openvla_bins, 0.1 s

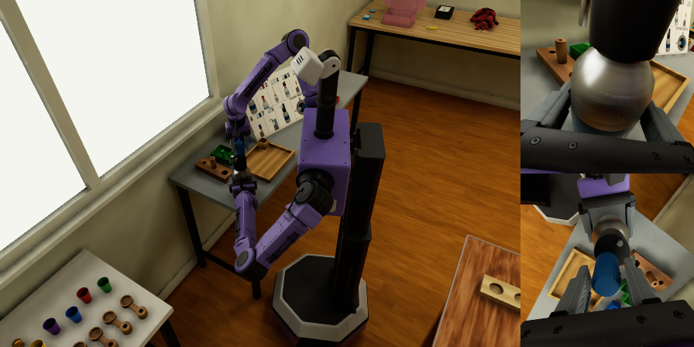R -85 -111 1571, 5 73 68, -98 17 -11, 46. L -83 26 1677, -13 -45 88, 99 -13 8, 88. Base. Camera 1253, -5 -73 -68

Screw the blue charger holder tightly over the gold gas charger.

128 128 128 128 128 128 126 128 128 128 128 128 128 218 128 128 128
